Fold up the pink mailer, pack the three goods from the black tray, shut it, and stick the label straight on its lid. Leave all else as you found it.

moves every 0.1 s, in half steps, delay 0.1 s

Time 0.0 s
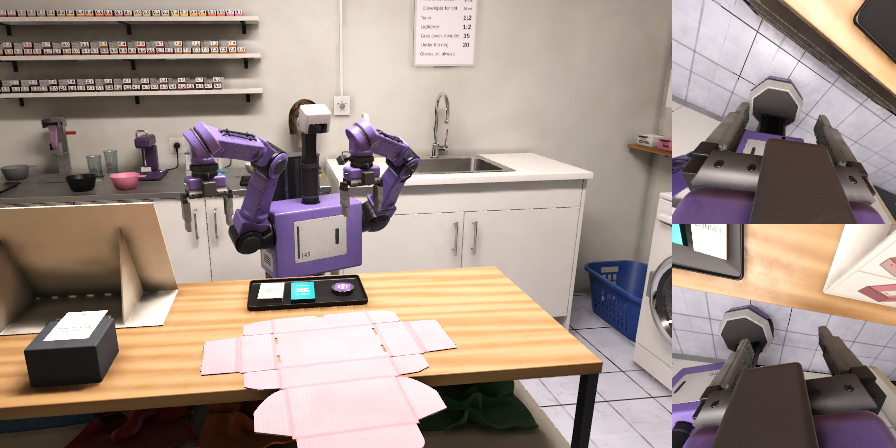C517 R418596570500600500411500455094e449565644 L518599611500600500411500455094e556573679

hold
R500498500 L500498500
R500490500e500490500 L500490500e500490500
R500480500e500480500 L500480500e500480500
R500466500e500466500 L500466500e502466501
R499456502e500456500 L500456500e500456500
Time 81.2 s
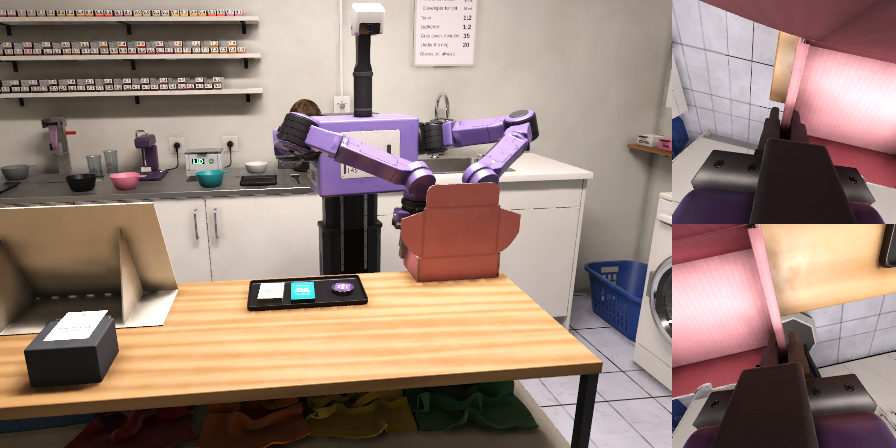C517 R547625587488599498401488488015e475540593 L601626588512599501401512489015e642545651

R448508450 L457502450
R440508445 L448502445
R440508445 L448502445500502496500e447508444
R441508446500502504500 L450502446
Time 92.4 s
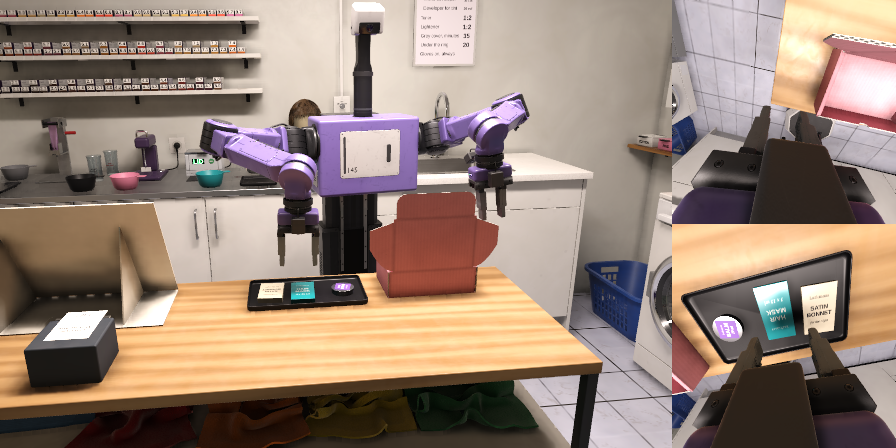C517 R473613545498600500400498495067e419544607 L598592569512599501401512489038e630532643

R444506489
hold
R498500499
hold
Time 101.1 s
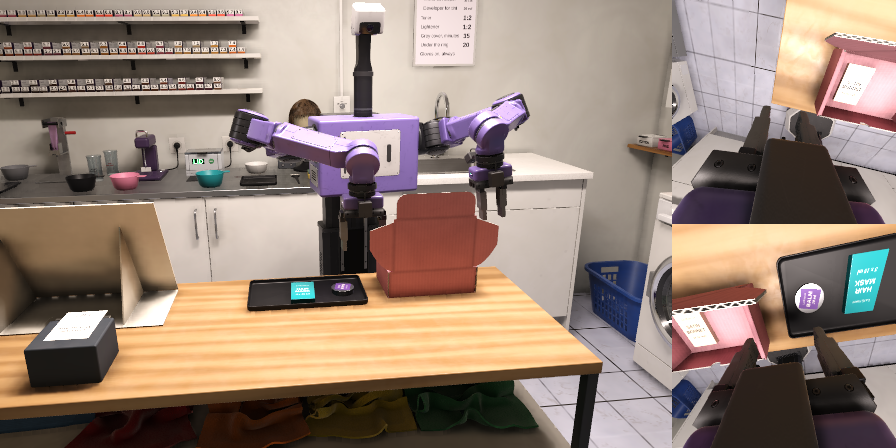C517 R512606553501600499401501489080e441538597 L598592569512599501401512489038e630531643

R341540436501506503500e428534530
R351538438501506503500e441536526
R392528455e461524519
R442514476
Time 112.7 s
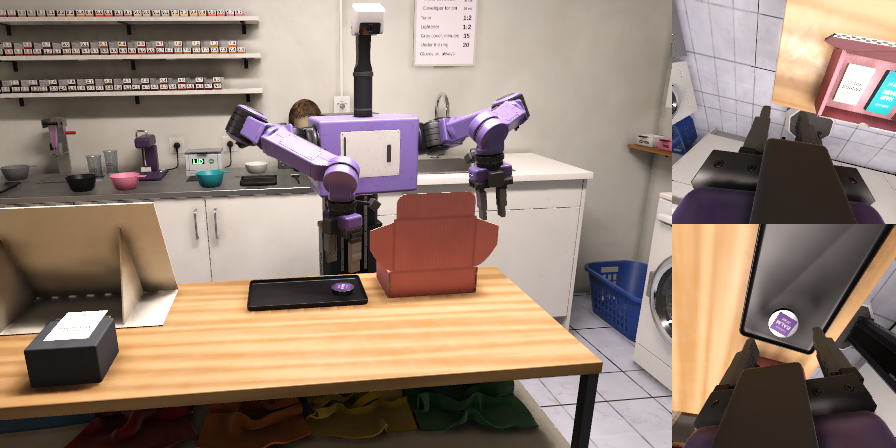C517 R502614545500600500440500580078e441535598 L598592569512599502401512489038e630532643

R500526500
R498552499
R498570499e505536487
R499568497
R501560498
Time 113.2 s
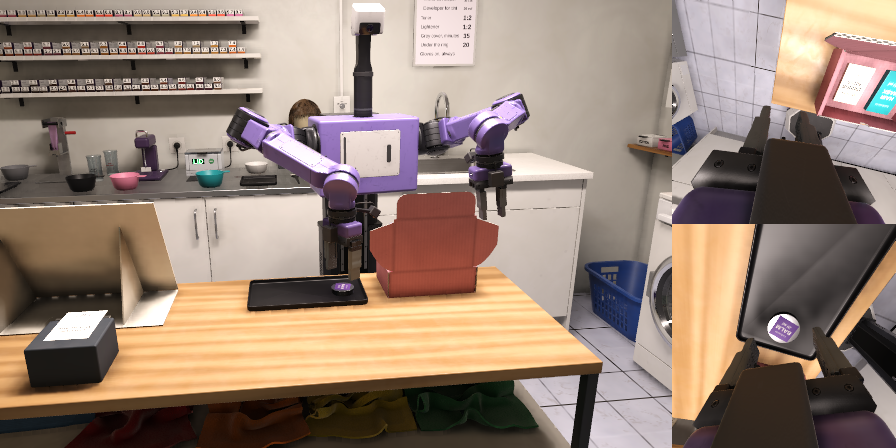C517 R502621545500600500440500580078e442538596 L598592569512599501401512489038e630532643

R500552500
R502534501
R500518500
hold
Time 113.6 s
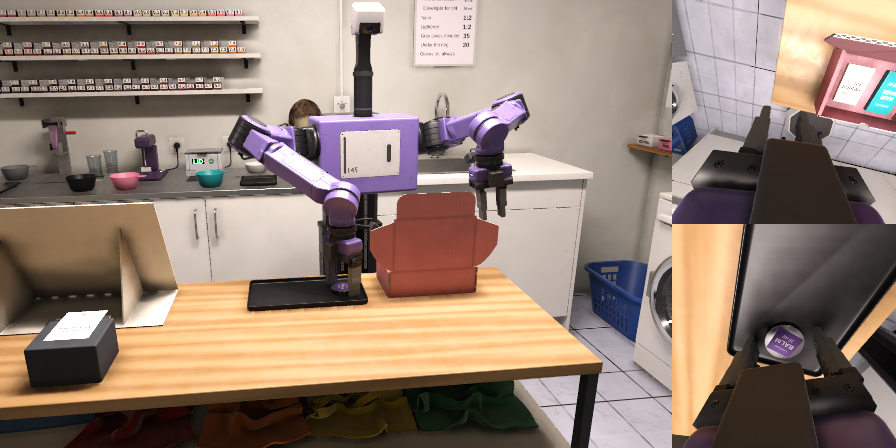C517 R502630545500600500440500580078e443542595 L598592569512599501401512489038e630531643

hold
hold
R499498502500500500497
hold
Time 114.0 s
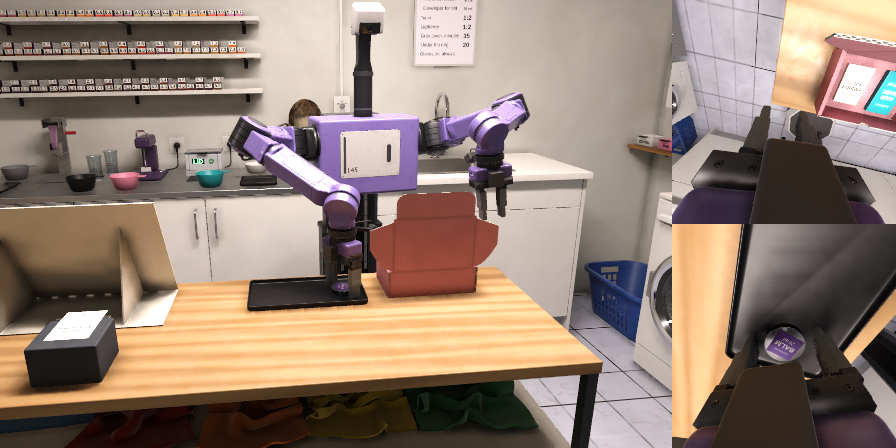C517 R502631545500600500440500580078e444542595 L598592569512599502401512489038e630531643

R500500500500500500497
R500500500
R500500500500500500497
hold
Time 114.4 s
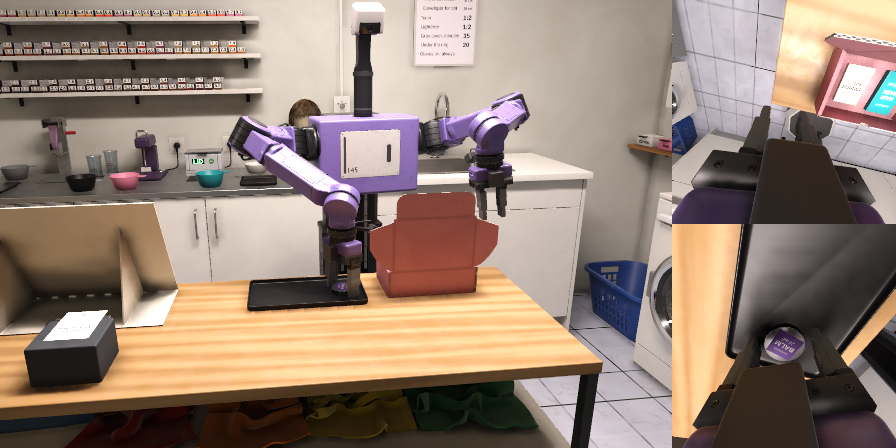C517 R502631545500600500440500580069e444542595 L598592569512599502401512489038e630531643

R500500500500500500497
hold
R500500500500500500497
hold
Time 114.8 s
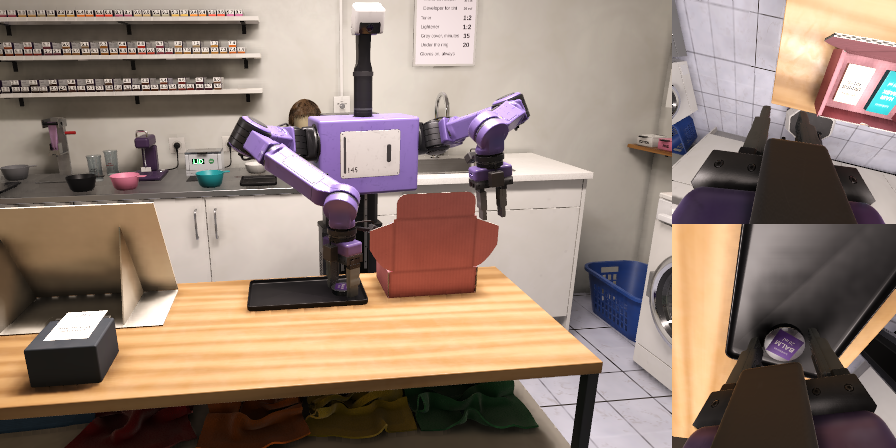C517 R502631545500600500440500580063e444542595 L598592569512599502401512489038e630531643

R500500500500500500497
hold
R500500500500500500497
hold
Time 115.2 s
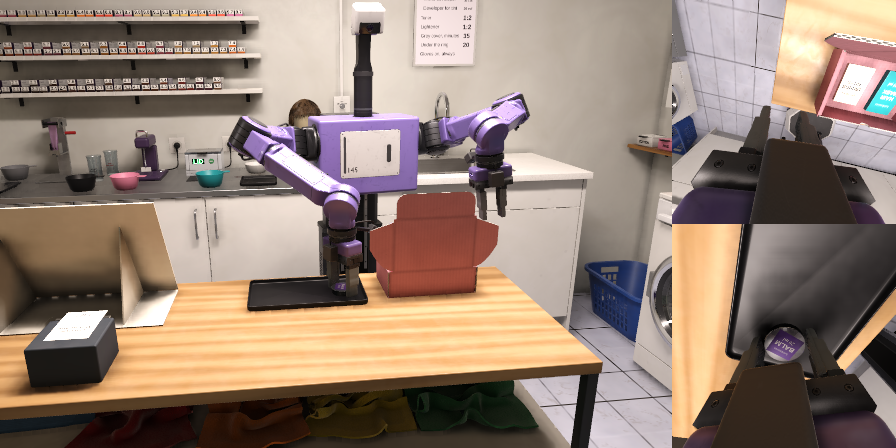C517 R502631545500600500440500580057e444542595 L598592569512599502401512489038e630531643

R499500502500500500497
hold
R500500500500500500497
hold
hold
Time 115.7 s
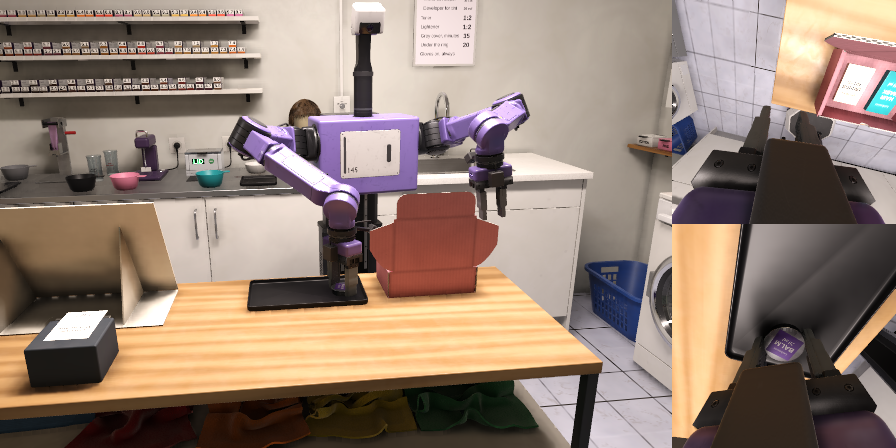C517 R502631545500600500440500580054e443542595 L598592569512599502401512489038e630531643

hold
R500450500 L497486485502538508500
R502404504500498500500e484460516 L494474471504578516500
R511376513496492495500e470450524 L492462458503610523500
R520386530493486492500 L491460456499622525500
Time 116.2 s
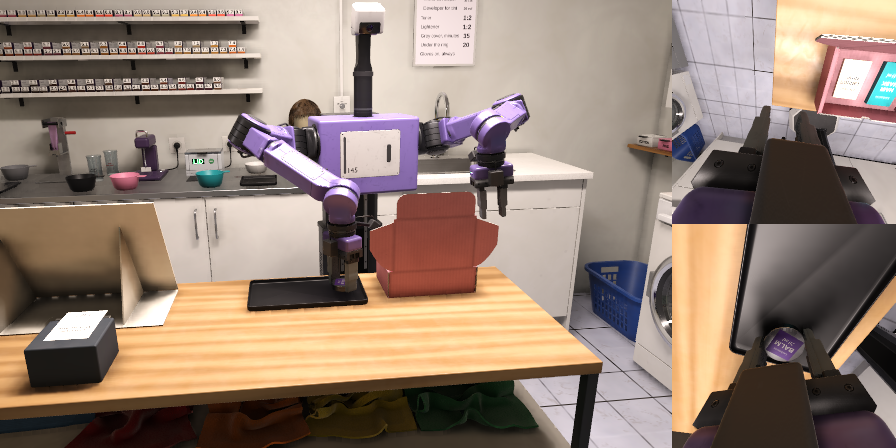C517 R502625545500600500440500580054e443539596 L598590567509600501401509506038e630533642

R531416546494480490500 L492458454495624525500e491540476
R537446556498474492500 L490458453492624526500e483538474
R541470561501472494500 L491460451487624523500e476536470
R544480560503470495500 L487462446484620523500e461528464
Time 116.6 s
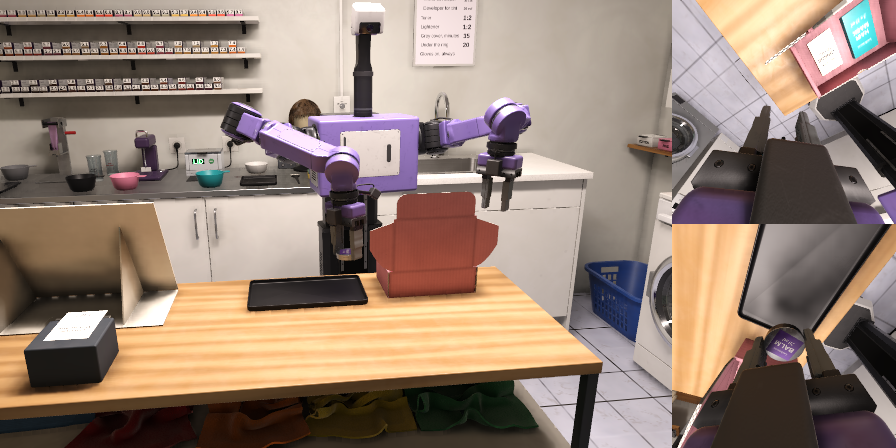C517 R506609551505600497433506574054e438533600 L597583560494600499427497569038e628539638

R544482555503470495500 L472478429483600518500e429524448
R545484551502468497500 L458494416485574514500
R544488544502468497500 L461506431491544508500
R546492533502470497500 L474508460
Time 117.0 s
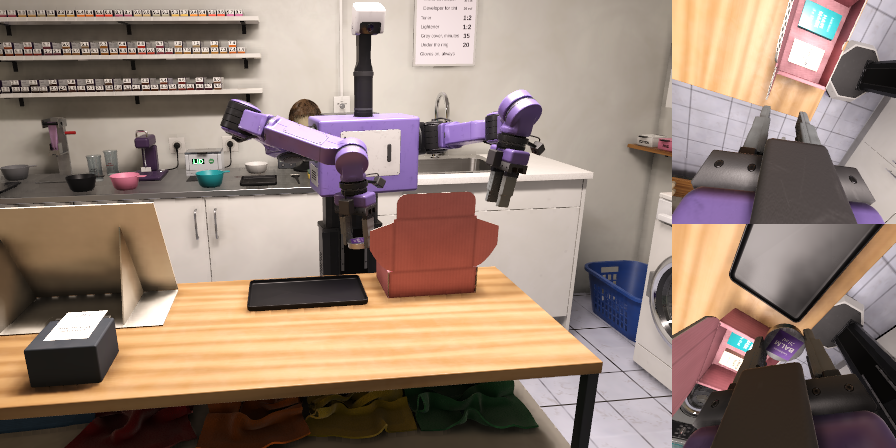C517 R514606560508600499421507561054e438531600 L593579549481598498479498598038e618543630

R550496526504470498500
R554496519503472499500e534508485
R555498513502470501500
R552502502499472502500
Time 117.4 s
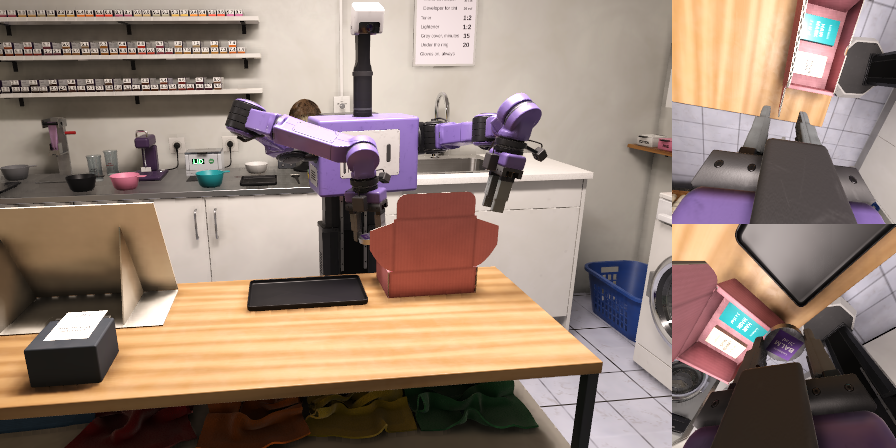C517 R521605565509600502412507547054e442531599 L590580544479598498488500599038e610544627

R550506497499470502500
R551508492498472503500
R553508491500470504500
R555506488499470506500e565518484
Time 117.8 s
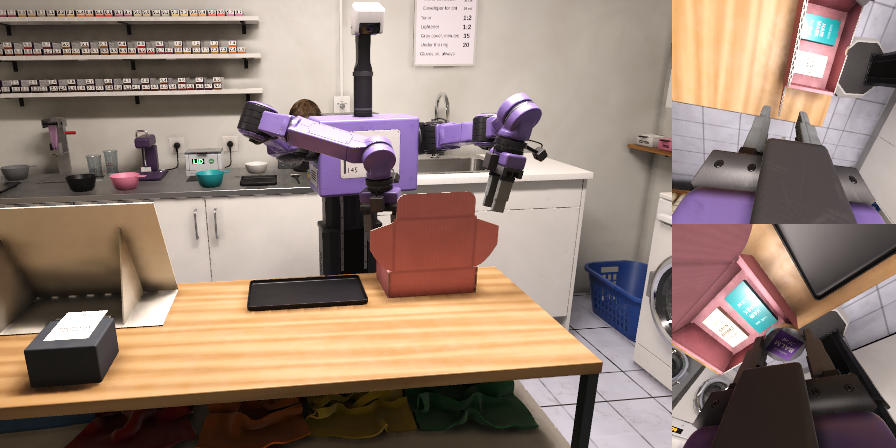C517 R530605565507600503405506531054e451532596 L590580544479598498488500599038e610544627

R555508488498470508500
R552508486498470508500
R552510486498470508500
R552508486498472508500
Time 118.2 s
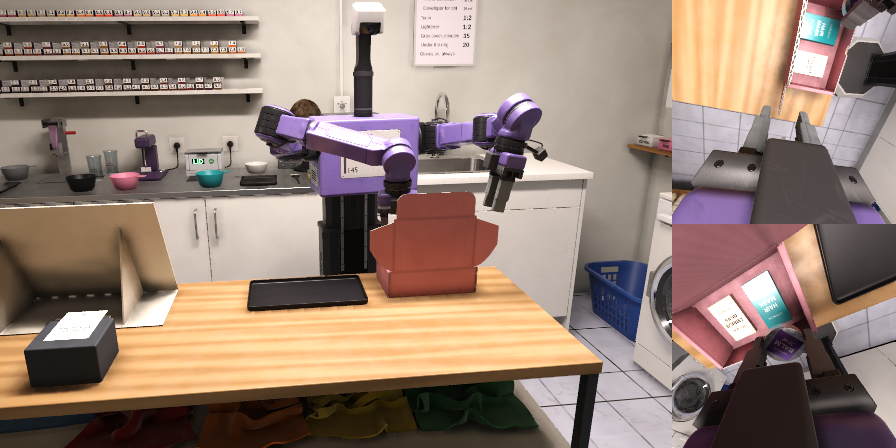C517 R539607563502600503401502514054e462535594 L590580544479598498488500599038e610544627

R554508487496474507500
R554508487497476505500
R554508487498478503500e564526502
R555508485499480502500
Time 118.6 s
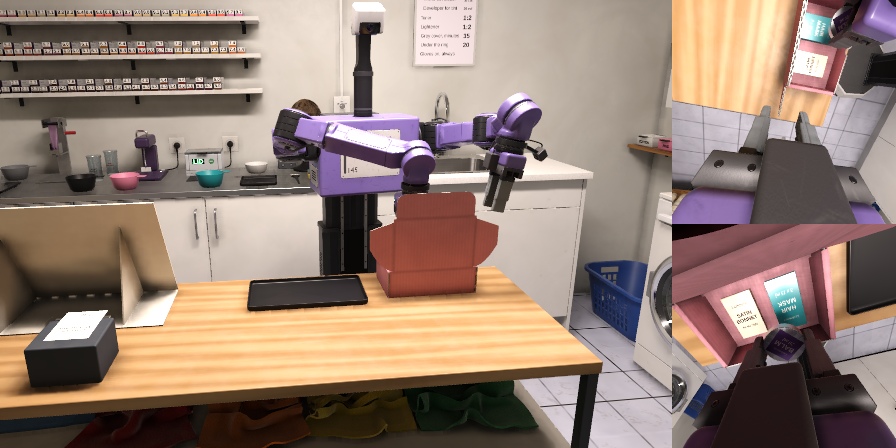C517 R548608561498600502400498499054e474538593 L590580544479598498488500599038e610544627

R556508486498486499500
R556508486497490498500
R558508487496494495500
R554508487497498494500
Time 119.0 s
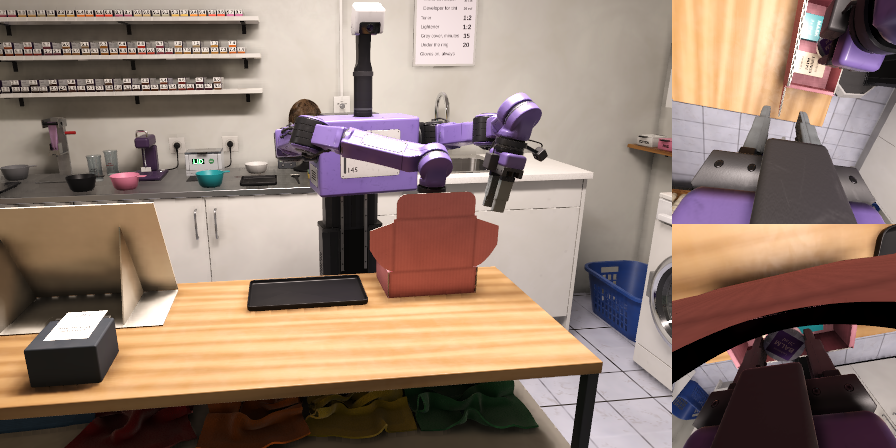C517 R557610559497600502401497489054e484542594 L590580544479598498488500599038e610544627

R537506491
R519504495
hold
R500498500498500499500
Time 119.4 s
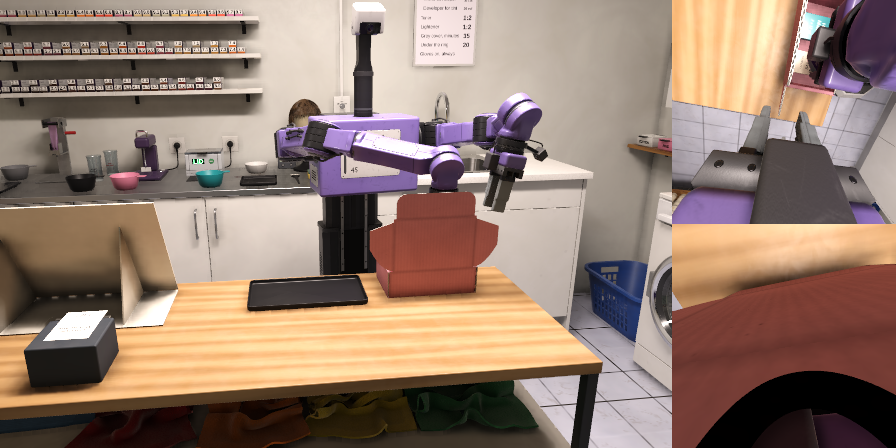C517 R564611557499600501401500488054e491545596 L590580544479598498488500599038e610544627

hold
R500498500
hold
hold
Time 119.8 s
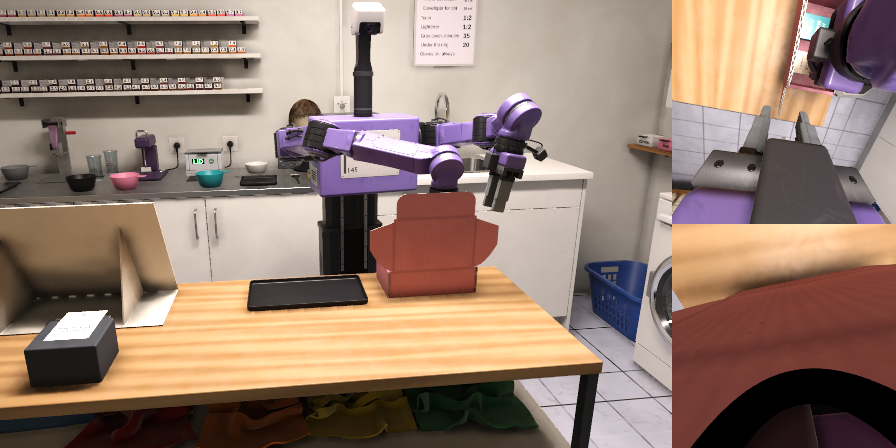C517 R564611557500600500401500488054e491544596 L590580544479598498488500599038e610544627

R502530501
R504558500e505534499
R504580500e508548498
R503582499
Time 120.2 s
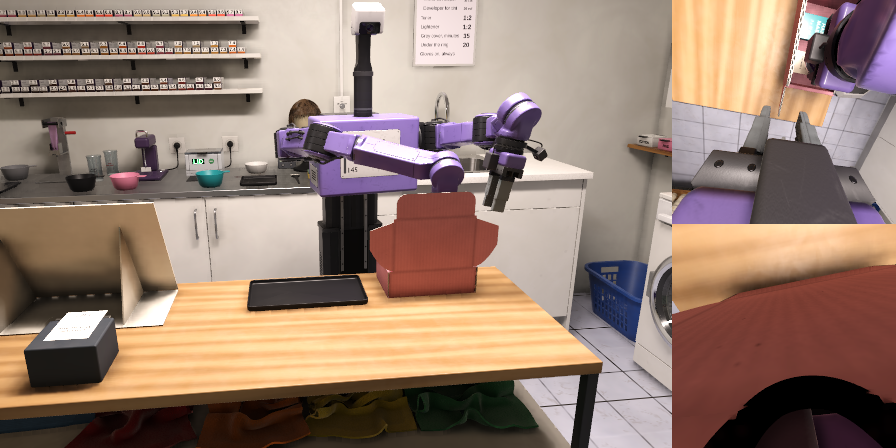C517 R564616557500600500401500488054e491546596 L590580544479598498488500599038e610544627

R500566500
R497548501
R499526502
R499512502500500500511
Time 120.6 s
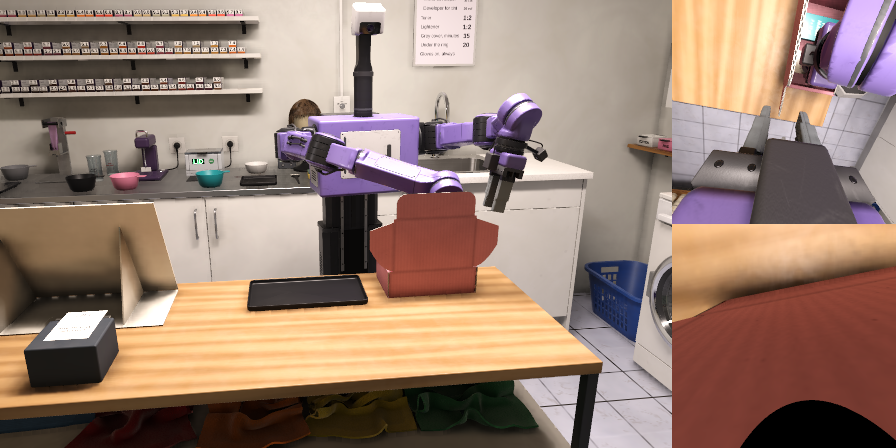C517 R564627557500600500401500488054e493553596 L590580544479598498488500599038e610544627

hold
hold
R500500500
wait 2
R501450503
R498402503501498498500e480450498
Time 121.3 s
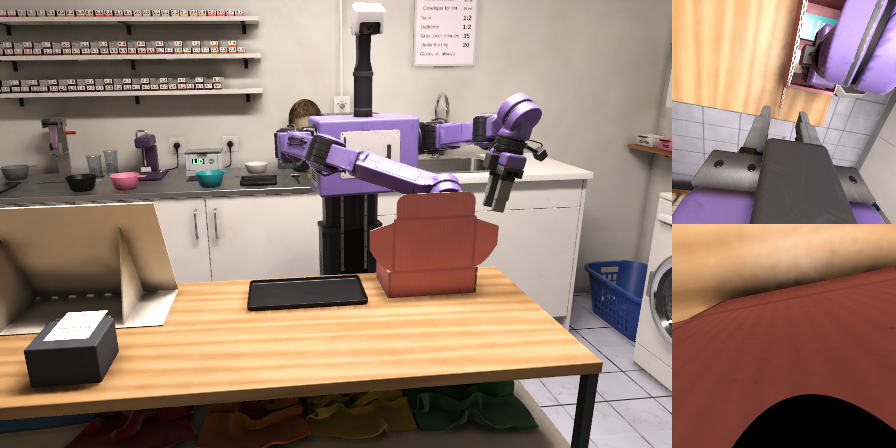C517 R564628557500600500401500488065e493554596 L590580544479598498488500599038e610544627

R481364501499488495500e450432490
R458364497500472488500
R418386486496444479500
R386412474495420469473
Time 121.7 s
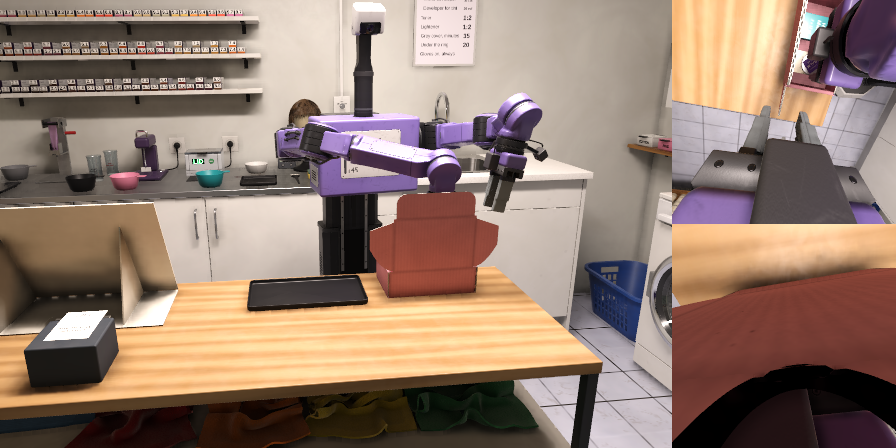C517 R562610557502600499402502483065e487545595 L590580544479598498488500599038e610544627

R360432466489402464500e300510487
R352438464483396461500e302532504
R348440464474396460500e312548522
R350440465470398460500e330548539
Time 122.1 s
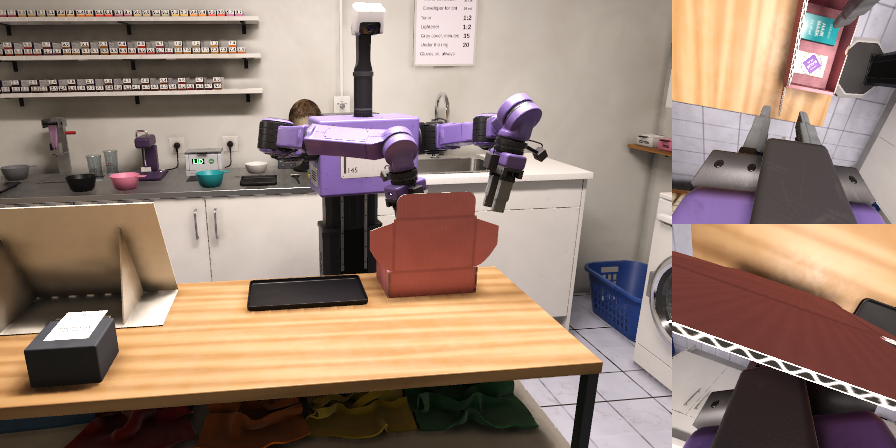C517 R543597552522598500423517438038e457543592 L590580544479598498488500599038e610544627

R350440465463400460500e349550550
R357444460460404461500e378546552
R399462442460418465500e436544528
R447482428467436474500
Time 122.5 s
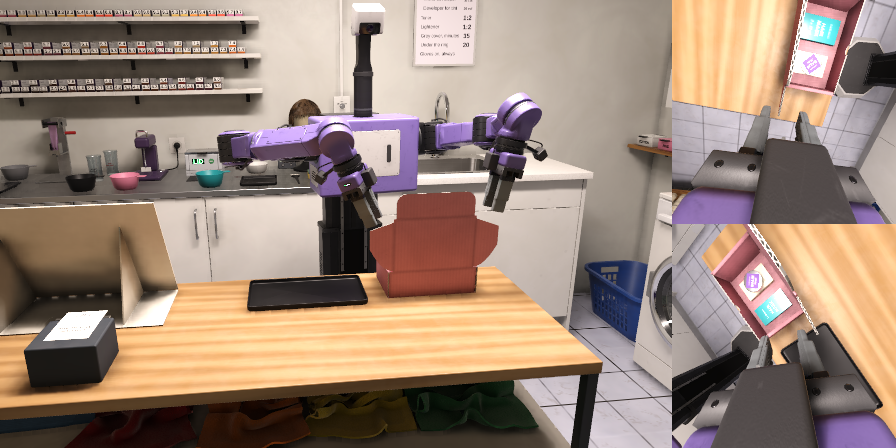C517 R519586546544590501473514405038e431551599 L590580544479598498488500599038e610544627

R486498439478462483500
hold
R502502488497494498500
hold
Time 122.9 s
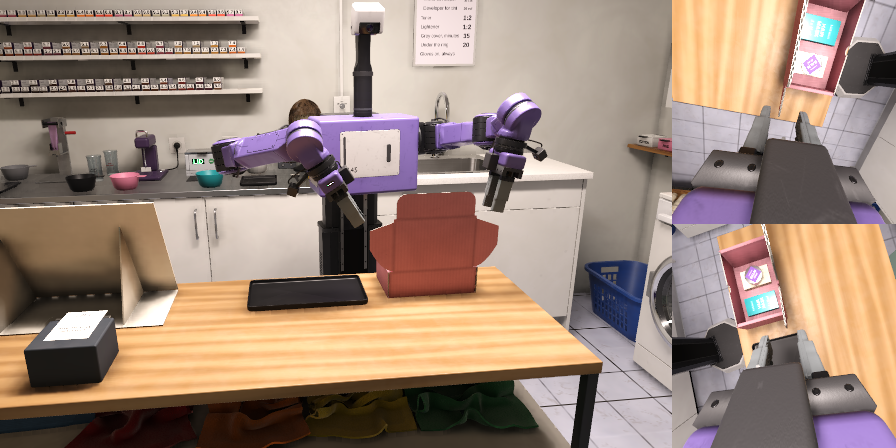C517 R512584536554584502503500400038e430555599 L590580543479598498488500599038e610544627

hold
hold
hold
hold
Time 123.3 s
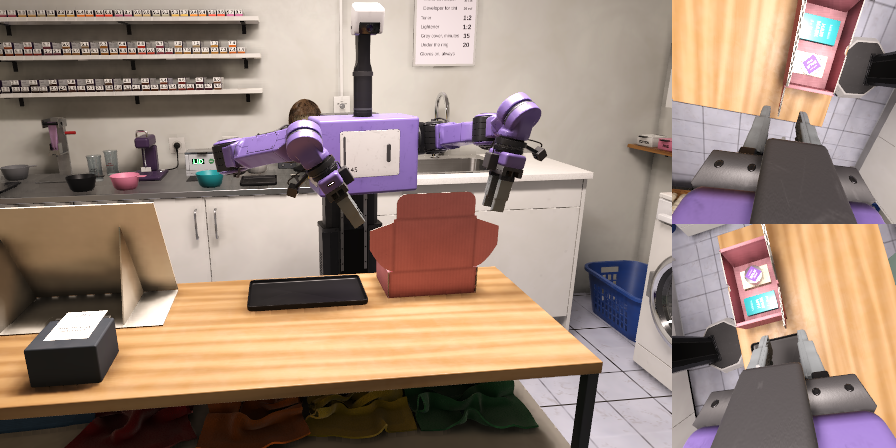C517 R512584536554584502503500400038e430555599 L590579544479598498488500599038e610544627

R514520499504504500490 L494522494504502500490
R524540498509506501500 L489546491509504501500
R535558499509506501500 L484568491
R536560498 L486572492
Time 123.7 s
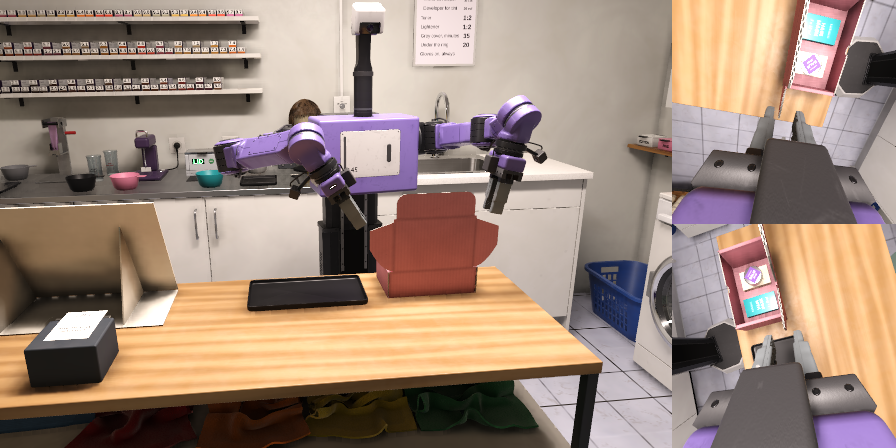C517 R514587536554584503502502400028e431556598 L589582543479598500489498599028e607545625

R528544500 L490552497
R517522503
hold
hold
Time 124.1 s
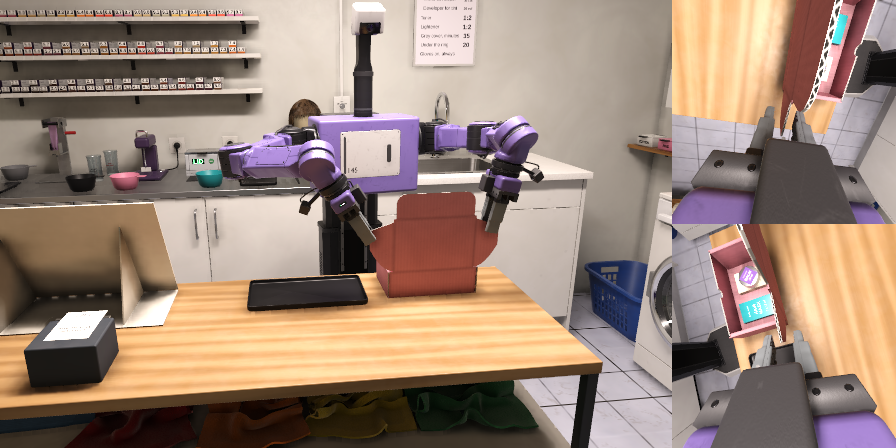C517 R519595536554584504500505400028e434558597 L588592542479598502490496599028e605549624

hold
R500500500500500500472 L498500499500500500472
L500500500
hold
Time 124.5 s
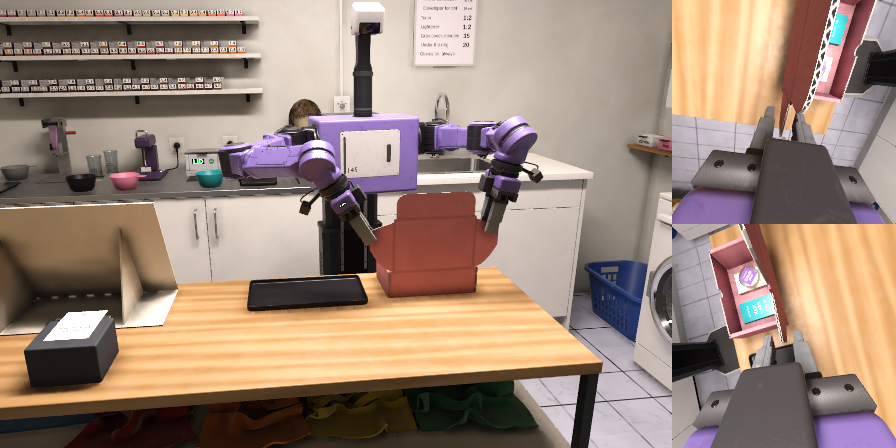C517 R519595536554584504500504400022e434558597 L587592542479598502490496599019e606549624

hold
hold
hold
R502498513497526501500 L498498508498474499500
R504498525495552501500e450494527 L496498519497446498500e579496531
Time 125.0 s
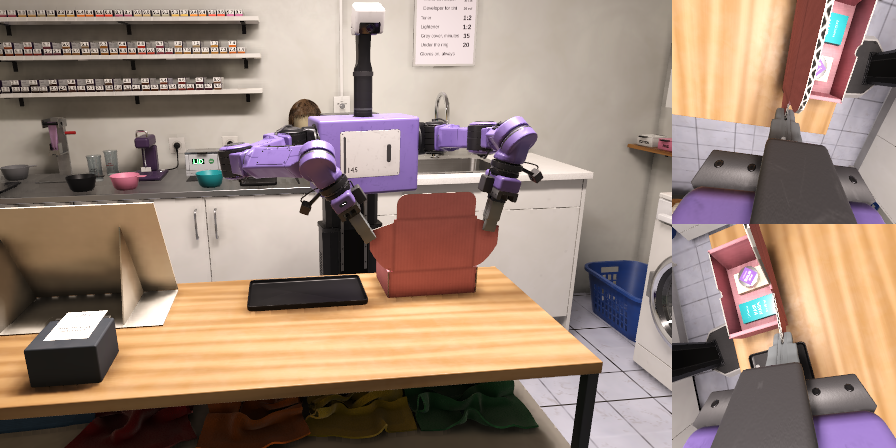C517 R519595536554584504500504400001e434558597 L587592542479598502490496599002e606549624

R506498538493572500500e436490535 L493498528492424498500e603492545
R509500544493578500500e447486532 L490500533492416498500e591490547
R515500543491578499500e463480525 L488500532491414499500e575486545
R517504539492578498500e478478515 L486502529490414501500
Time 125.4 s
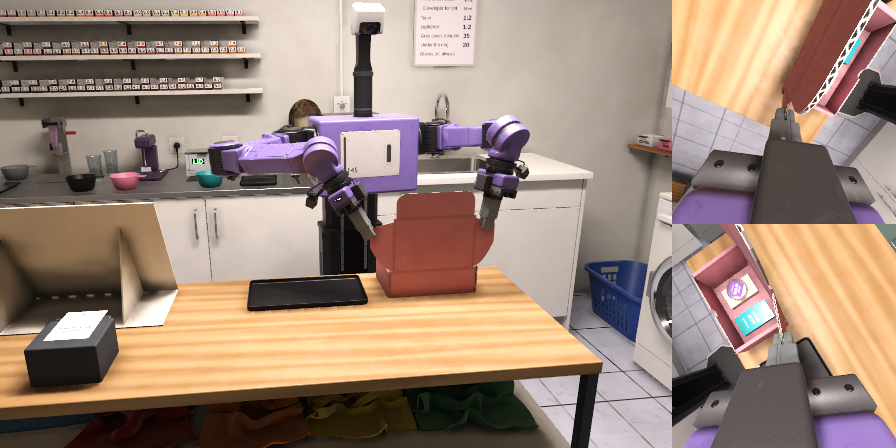C517 R519595541552584482467500406001e425557602 L587592546481598491456500590002e619548631

R520506537489578496500e499480502 L482504527487414502500
R523506536487578495500e518482489 L480504528486414504500
R526508535485578494500e536486477 L478506527484414504500
R529508533486578492500 L477506524483414506500
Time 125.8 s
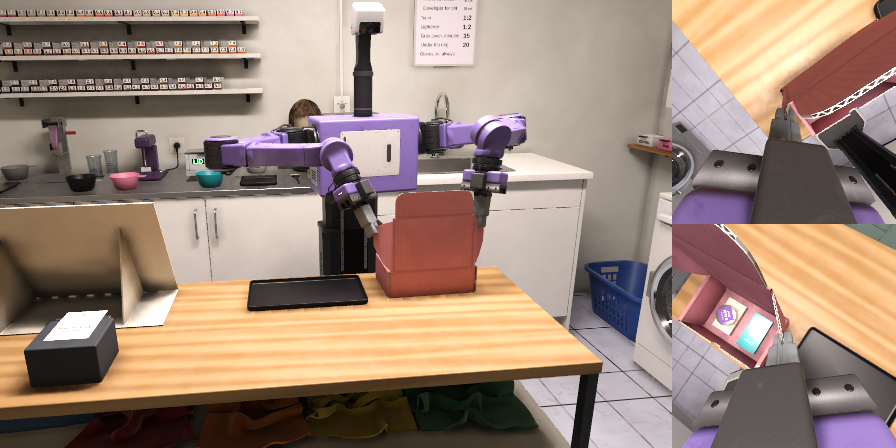C517 R522596547539581456429496430001e423554603 L584592550489597477419505558002e629544637

R530512529484576488500 L476508521481416510500
R532512525482574487500 L477510519478420510500e505472515
R531514522480570486500 L477510519476424514500e503480511
R528516520478562485500 L480512519474432513500
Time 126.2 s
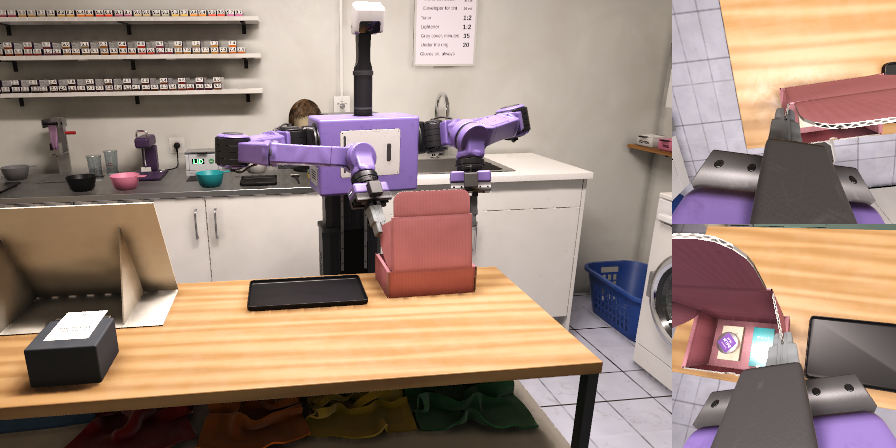C517 R527597552520574435405497468001e433551598 L580593554500593464401504513002e631539641

R521520519471546486500 L484516521468450512500
R511524520465528489500 L489520524462468506500
R504528521459514491500 L491524527458484501500
R500530521457506494500e528536491 L495526529457494498500e530518524
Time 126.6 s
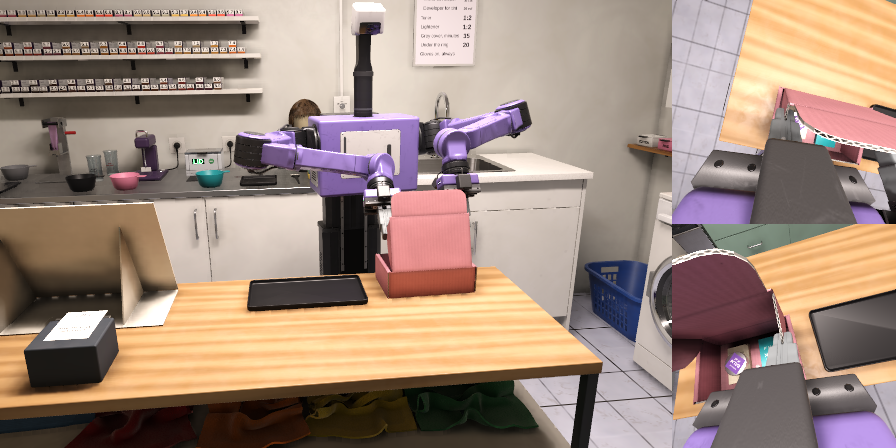C517 R531600556504561421400503497001e446551593 L577596557508586449402498480002e632536643

R499532518458502497500 L496528528456500496500
R498532515460498498500 L498528524459502495500
R499522511470498499500 L497520517471502497500
R499512506 L499512509485502498500
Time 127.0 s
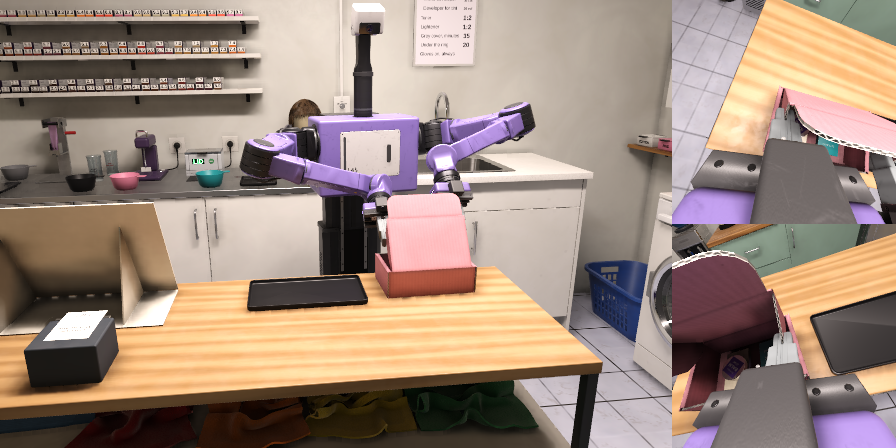C517 R530605559505540409400507498001e450557592 L577600562511570430402495479002e637539647

L498504503
hold
hold
L499502502500500500517
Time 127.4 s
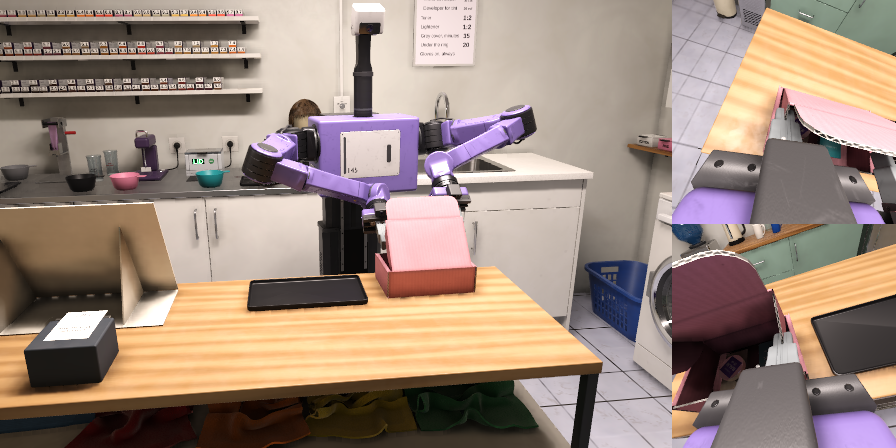C517 R530607560505534406400507497001e451559591 L577601563511565425402494480002e638541647

hold
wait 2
L499498502
L498486515500502500500
L504470530502504497500
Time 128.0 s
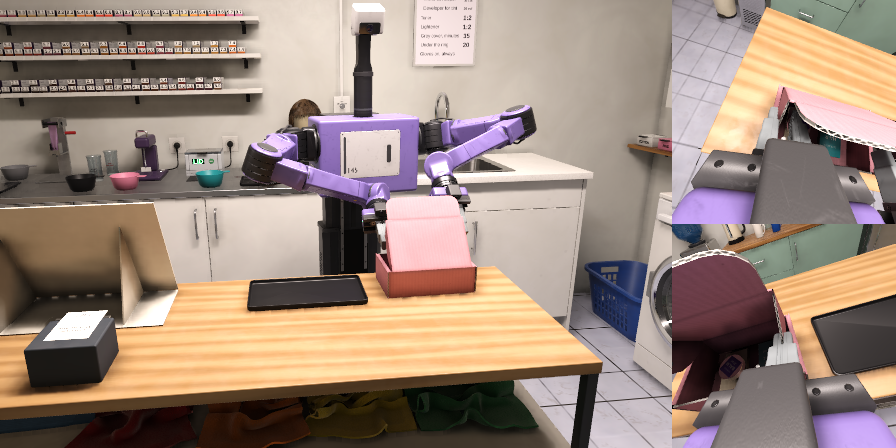C517 R530607560505535406400506497001e451559591 L576601563511565425402494480019e638541647

L537452540506514485500
L572440535511524472500
L579438515518538460500e542478575
L561440494524550449537e520476546
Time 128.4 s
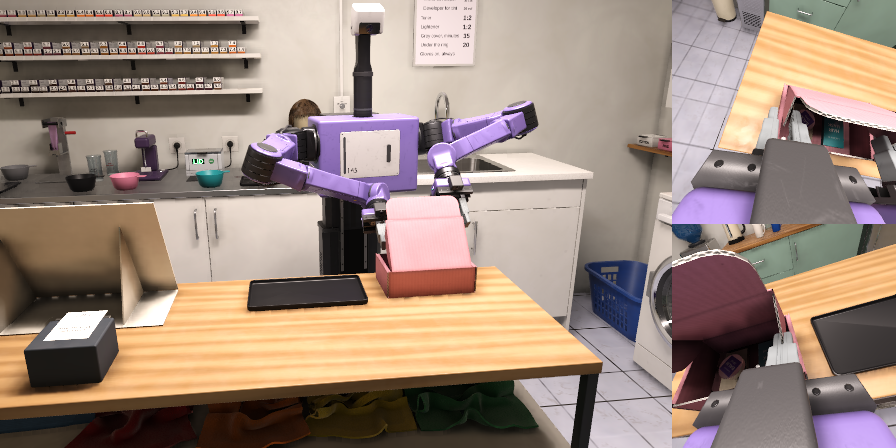C517 R530607560505535406400506497001e451559591 L581595568511567426401501486019e642537654

L532440477528560442500e498470512
L507438467530568439500e479462488
L484434463533574438500e464458470
L466432462533580438500e451458456
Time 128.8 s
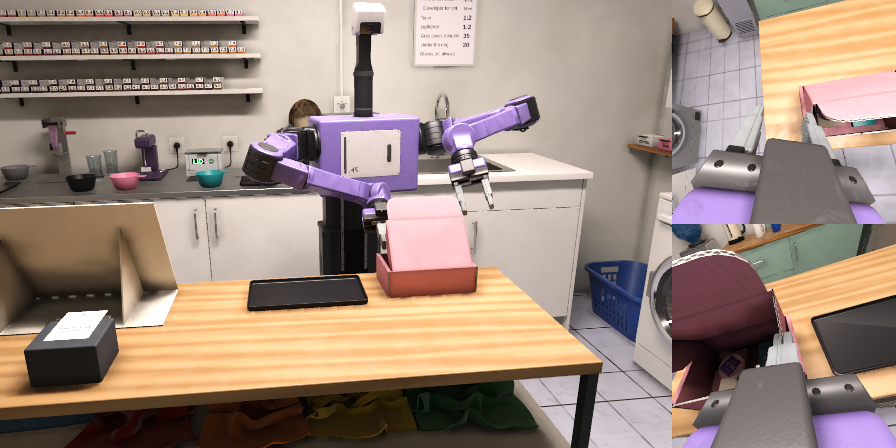C517 R530607560505535406400506497001e451559591 L589585566510574433407530519056e644533660

L447432463535586439500e438460444
L427436463534590441500e428466433
L390452467533588447500e408474420
L356474470529582457500e388482410
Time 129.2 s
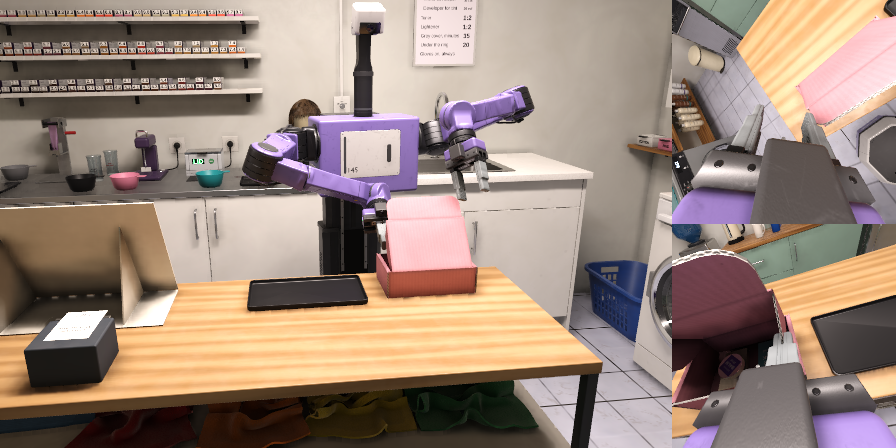C517 R530607560505535406400506497001e451559591 L582574560509583445441549564056e635526651

L339502479523566467500e381494414
L349522485516550479500
L397524494509530489500
L448516498
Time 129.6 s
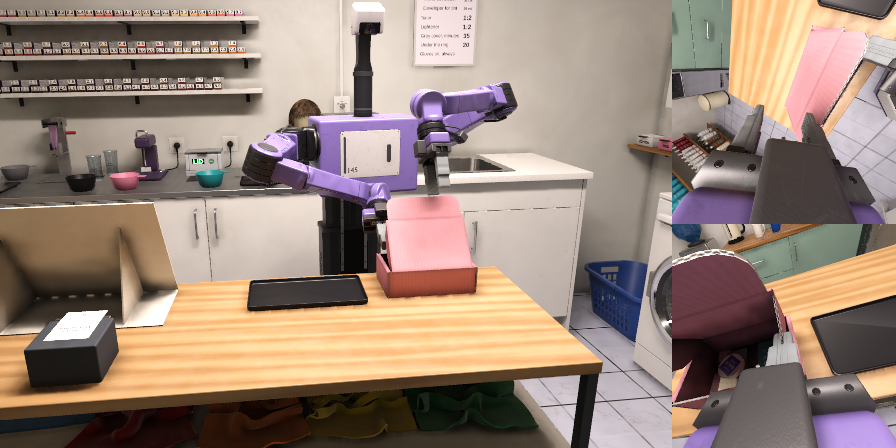C517 R530607560505535406400506497001e451559591 L558572555506589455483545588056e616524637

hold
hold
hold
hold
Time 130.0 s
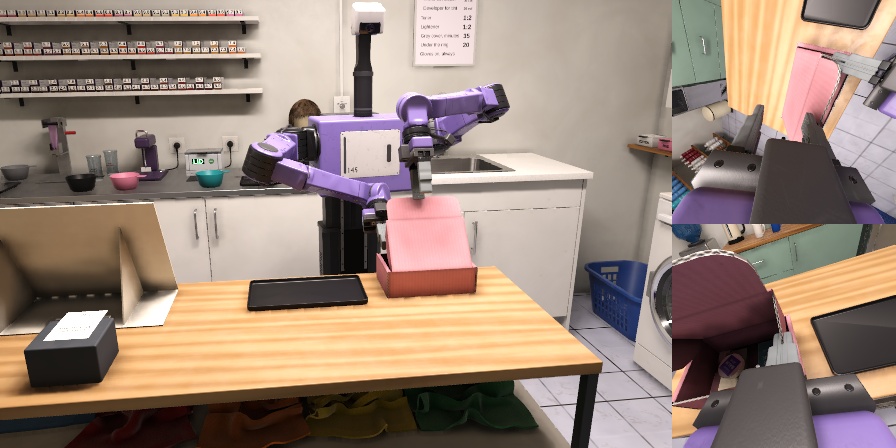C517 R530607560505534406400506497001e451559591 L551574555505590456490544589056e611525634

hold
L502506504500502500503
L504512509
L503518515503502499500
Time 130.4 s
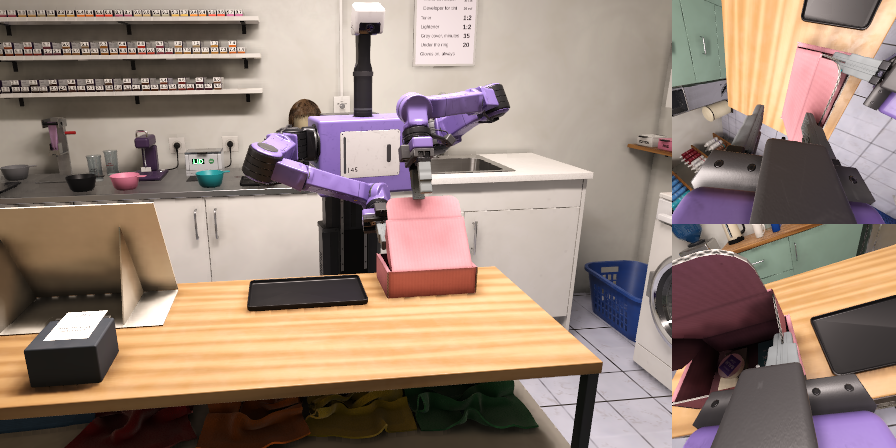C517 R530607560505535406400506497001e451559591 L551574555505590456490544589058e612525634

L500522521504502500500
R500500500 L497532526509502501500
L497544529511500501500
L498558524513500501500e505522491
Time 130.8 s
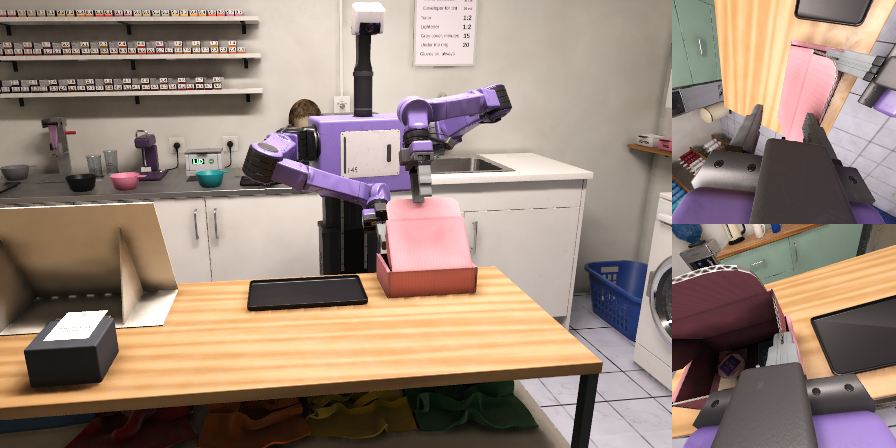C517 R530607560505534406400506497001e451559591 L551577558504591458491542590058e613525635

L500568516515500502500e502530485
L500568504513500501500e497534482
L501564494511500501500
L502554485
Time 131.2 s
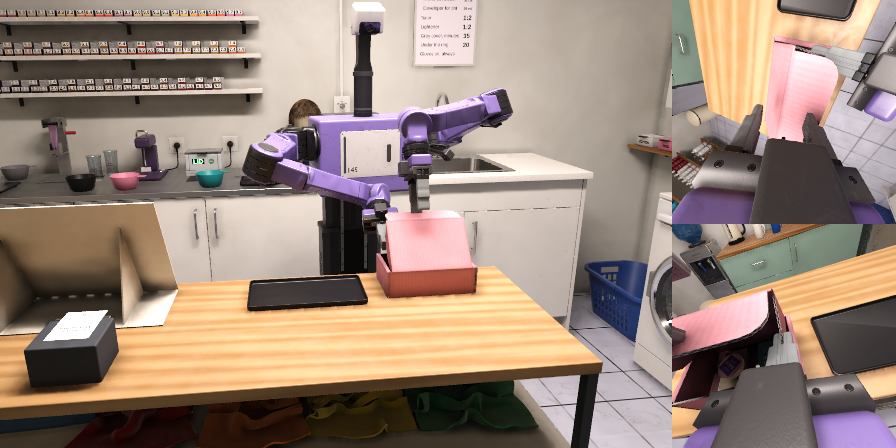C517 R530607560505534406400506497001e452559591 L551587561504594465490535593058e614529633

L503544483
L503528486
L501516494
L500496504
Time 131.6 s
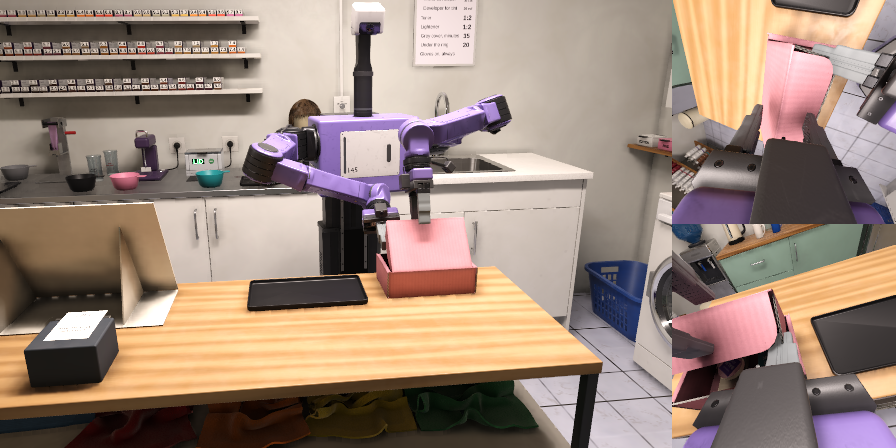C517 R530607560505534406400506497001e451559591 L551594559503594467490533594058e613532631

R500498500500500500513 L499480513
L499464518498500499500
R500498504 L498458515496500500500e509482512
R499492522499498502500 L499468509
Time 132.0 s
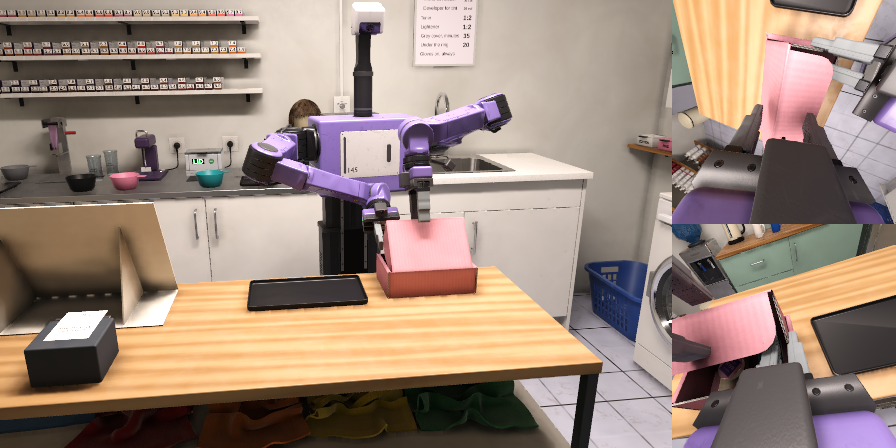C517 R530607560505534406400506497014e451559591 L551591560503594467490533594058e613531632

R493486537503496506500 L500482504
R449484533517484526500
R405488513534472545500e372438542
R403496481544460555500
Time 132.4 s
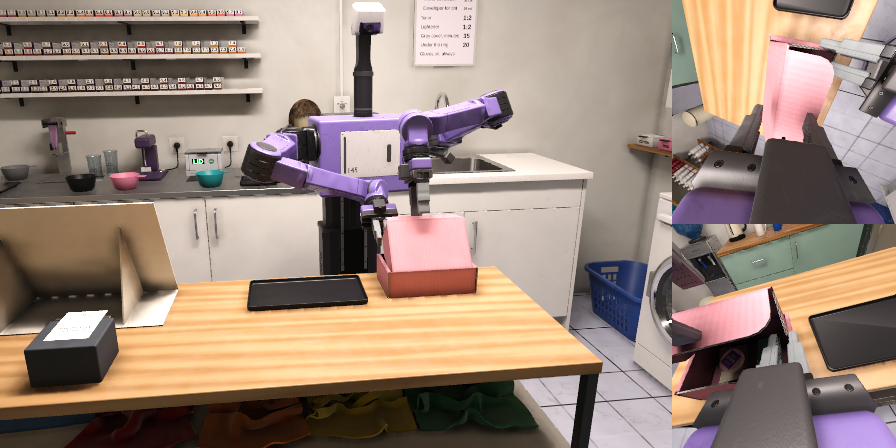C517 R529605564506537407400502494014e449557592 L551587561503594466491534593058e614529633

R432506454549452556500
R474510432548448553500
R498514418547446547485
R511514412544442544500
